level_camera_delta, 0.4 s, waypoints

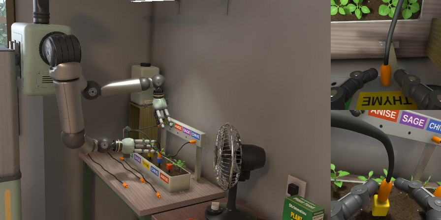R -49 605 1808, 94 9 34, 35 -31 -89, 21, tips 0 -20 145, 23 101 130, 0 19 147, -23 103 129. L -5 536 2013, 8 99 6, -42 -2 91, 20, tips 0 20 145, 23 -103 129, 0 -18 146, -23 -103 129. Base. Camera 751, 1 22 97, 100 -5 0

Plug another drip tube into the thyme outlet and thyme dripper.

R497500498507500499495t500501500i500501499m500498500r500500501 L500500500500500500499t500500500i500500500m500500500r500500500 B500500500
